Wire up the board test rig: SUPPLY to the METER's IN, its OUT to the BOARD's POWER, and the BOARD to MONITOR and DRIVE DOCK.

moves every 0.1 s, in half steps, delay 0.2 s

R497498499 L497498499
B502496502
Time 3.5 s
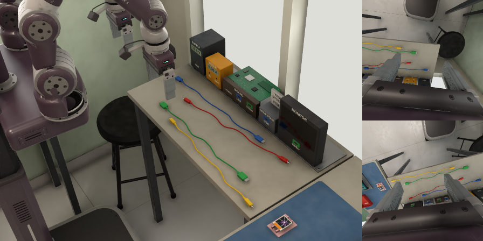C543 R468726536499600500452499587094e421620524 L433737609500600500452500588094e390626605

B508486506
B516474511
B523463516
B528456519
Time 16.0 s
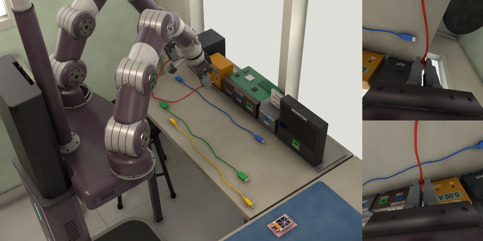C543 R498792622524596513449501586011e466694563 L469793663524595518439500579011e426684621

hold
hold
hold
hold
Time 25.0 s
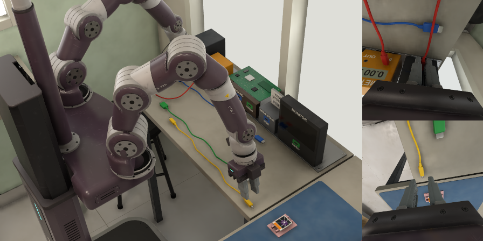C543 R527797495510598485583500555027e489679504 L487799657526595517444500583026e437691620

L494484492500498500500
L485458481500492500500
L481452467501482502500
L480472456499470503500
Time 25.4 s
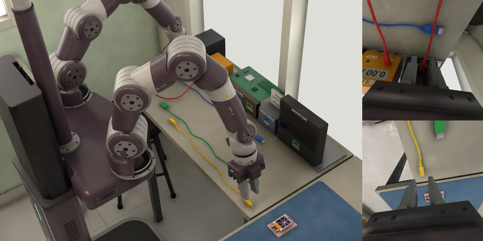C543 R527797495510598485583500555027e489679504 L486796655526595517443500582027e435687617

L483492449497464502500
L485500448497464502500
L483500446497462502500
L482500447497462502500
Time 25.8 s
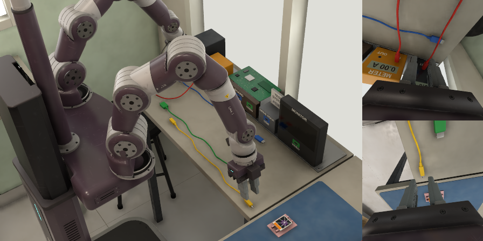C543 R527797495510598485583500555027e489679504 L482791645520595522426500568027e434682609

L481500446496462501500
L481500446496462501500
L483500446494462502500
L483500446494464502500
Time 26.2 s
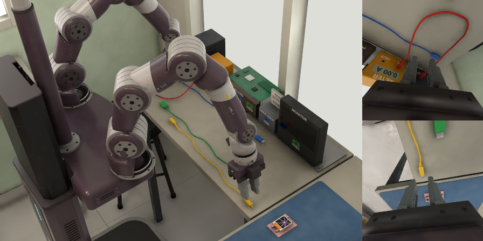C543 R527797495510598485583500555027e489679504 L479791634512596525410500544027e434681601

L483500446496464501500
L483500446496462501500
L483500446496462501500
L482500445496464501500
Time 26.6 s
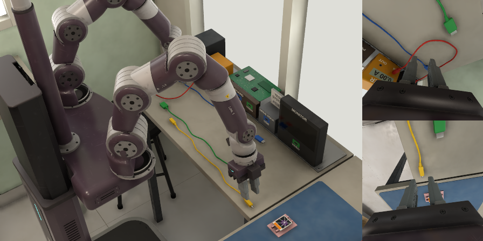C543 R527797495510598485583500555027e489679504 L475791622504597524401500517027e434680595

L482500445496464501500
L483502446496464501500
L483506446494464499500
L482508445494462499500
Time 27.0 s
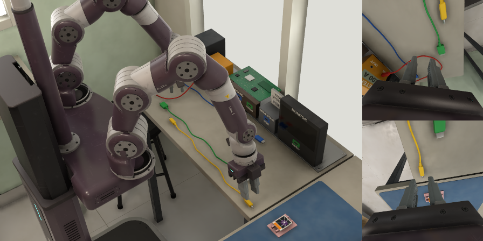C543 R527797495510598485583500555027e489679504 L472792610497597523401500489027e434680589

L482510445494462499500
L483514446496464498500
L483516449496466498500
L486514457496472498500
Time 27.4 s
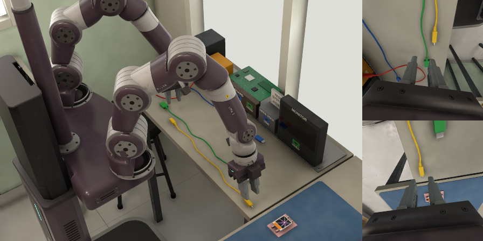C543 R527797495510598485583500555027e489679504 L469794598492598519408500461027e434681584

L490510471497480499500
hold
L499500498497498499500
L498498501
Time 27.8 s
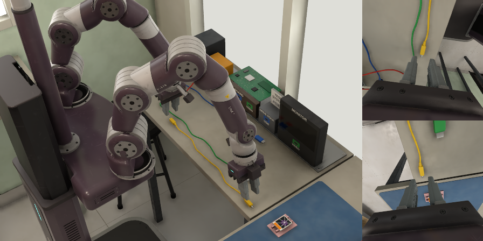C543 R527797495510598485583500555027e489679504 L466797590490598516417500445027e435682581

hold
R496512505500502500500 L501512497500502500500
R492536513500504500500 L506536491500506500500
R491548516500504500500 L509548492500506500500
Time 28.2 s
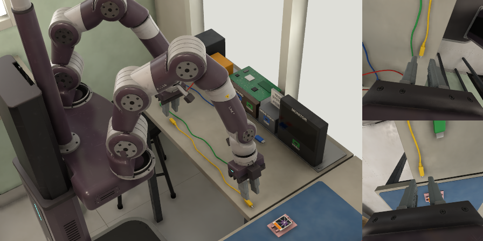C543 R527797495510598485583500555027e489680504 L467797590490598515417500445027e436683581

R495544511 L505546497
R496534505502500499500 L499536498
R496522501 L497524499
R497512499 L497512499
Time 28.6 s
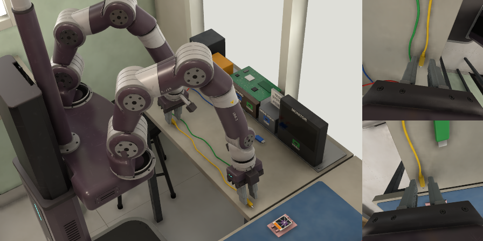C543 R526807498509598484585501553027e494688506 L468807588490598515415499447027e443690580

hold
hold
R497508499500500500473 L497504499500500500474
hold
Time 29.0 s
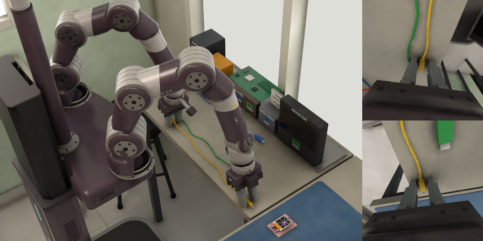C543 R526809498510598485585500553027e494688506 L468809588490598515415500447027e443691580

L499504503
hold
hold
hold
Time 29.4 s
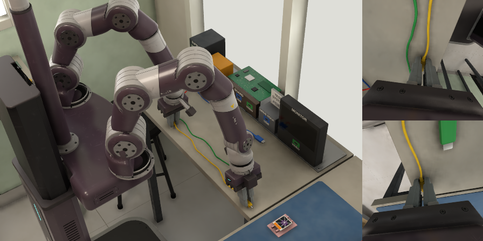C543 R525809497509598484585501553011e494688506 L468809588491598515415500447011e443691580

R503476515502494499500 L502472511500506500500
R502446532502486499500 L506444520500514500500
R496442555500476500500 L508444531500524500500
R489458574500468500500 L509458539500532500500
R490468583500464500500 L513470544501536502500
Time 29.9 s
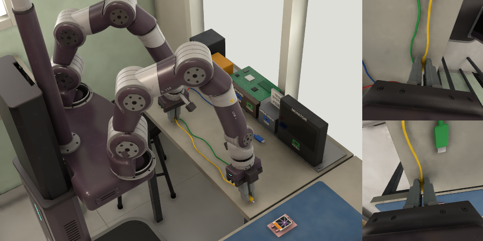C543 R526802502511598486580500559011e489681509 L470802591492599515411500454011e438685582

R489474584501462502500 L515476545503536501500
R489480584501462502500 L514482543502536499500
R489486584502462499500 L513486542502536499500
R487490585502462499500 L512490543502536499500
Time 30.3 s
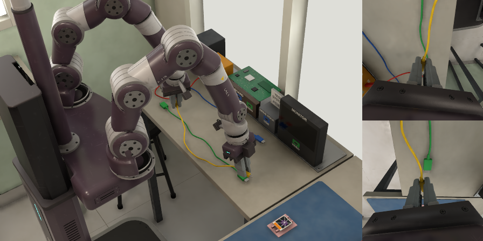C543 R524795520514598488561501579011e484678518 L473796600496598517402500480011e436682587

R487492585501462502500 L513492542500536500500
R487496585501460502500 L514494543500536500500
R489498584503460501500 L514498543502534499500
R489498584502462499500 L513498542502534499500
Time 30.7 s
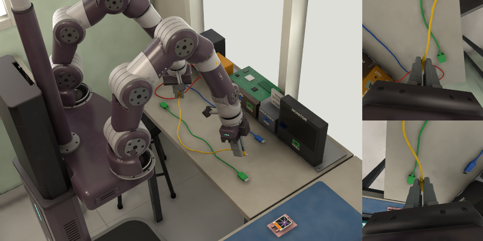C543 R522794538517598493536501593011e482677527 L476794610501599517400500508011e436681592

R489498584502462499500 L512498540500536500500
R487498585501462502500 L513498542500538500500
R489498584501462502500 L513498542502536499500
R489498584502460499500 L515498541502536499500
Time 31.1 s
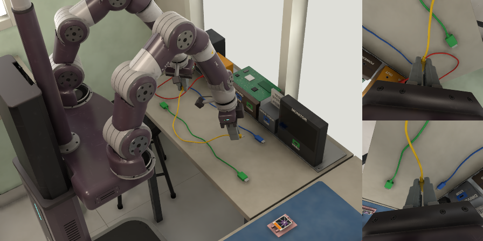C543 R520794557518598498508501600011e480679535 L480794619506599516406500534011e436682597

R489498584502462499500 L515498541500536500500
R488496583502462499500 L513496542500536500500
R487496585501462502500 L513496542502536499500
R489494584501462502500 L514494539502536499500
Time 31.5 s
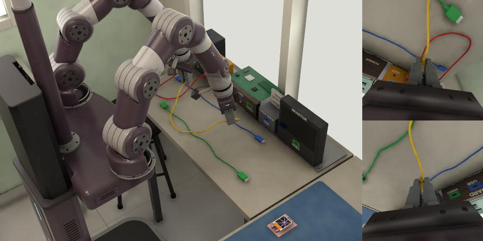C543 R518794575518598503480501598011e479682544 L483794628510599514419500559011e437684603

R489492582502462499500 L513492537502534499500
R490492572502466499500 L509494532500530500500
R490494557502474499500 L508494526501524502500
R494496531503486501500 L504496514503514501500
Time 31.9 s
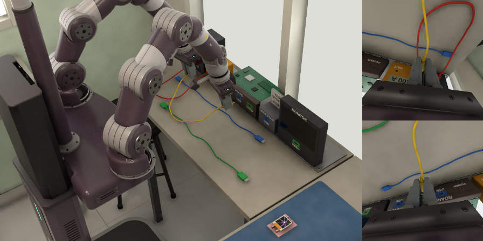C543 R516793593516598508453501588011e478687551 L486793637514598511438501578011e437685609

R497496509
R499498498500498500500
hold
R499498498
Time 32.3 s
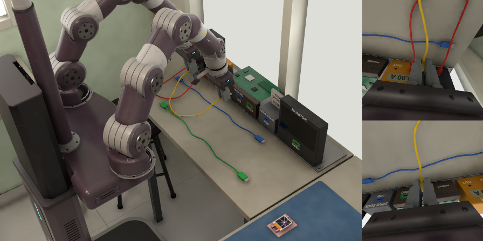C543 R515792600515598510445500583011e478688553 L487792640515598510445500583011e437686610

hold
hold
R498498497
R497496495
hold
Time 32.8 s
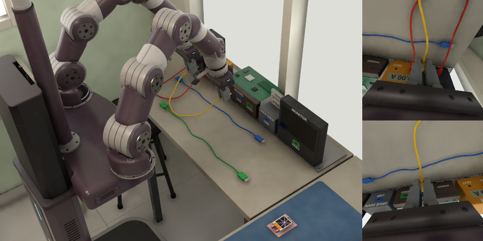C543 R515792599515598510444500583011e478688553 L487792640515598510445500583011e437686610

hold
hold
R484506527
R470516556
R472528562
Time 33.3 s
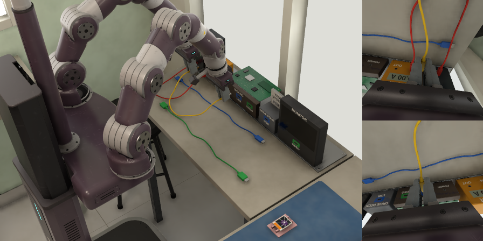C543 R514792600515598510444500583011e477688554 L487792640515598510445500583011e437686610

R482532553
R500522536
R514508522
R518502512
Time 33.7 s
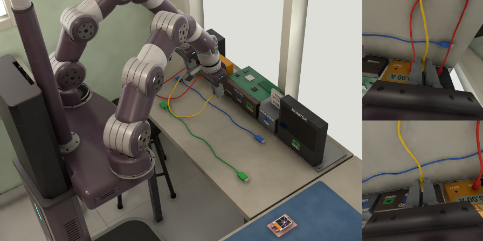C543 R510798612515598509444501583011e476697562 L487792640515598510445500583011e437686610

R514500507
R514498507502500499500
R516496509503500498500
R518498512504500495500
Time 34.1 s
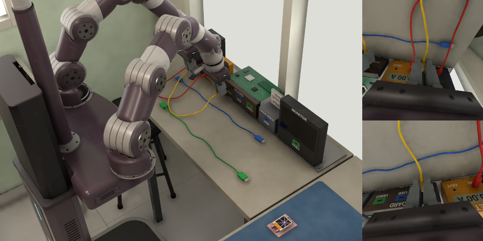C543 R513799615515598510444500583011e478699563 L487792640515598510445500583011e437686610

R522498514
R522498514504500495500
hold
hold
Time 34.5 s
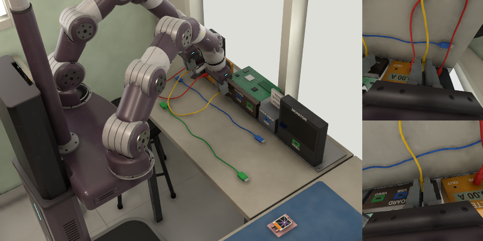C543 R515799617516598510445501583011e479701564 L487792640515598510445500583011e438686610

R509498506503500498500
R505498504
R500498500502500499500
R496498498500500500500
hold
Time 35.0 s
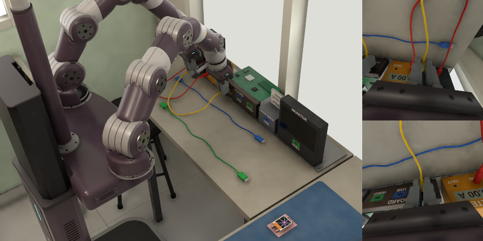C543 R515799617515598510445500583011e479700564 L487792640515598510445500583011e438686610

R496498498
hold
hold
R496498498500500500516
